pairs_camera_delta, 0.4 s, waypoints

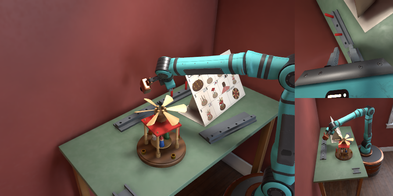R 119 -64 1497, 16 36 92, 33 86 -39, 32. Camera 961, -4 -83 -56

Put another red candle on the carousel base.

position x=+7 y=+5 z=+84 rotation rx=-3.0 ry=-7.3 rz=-49.3
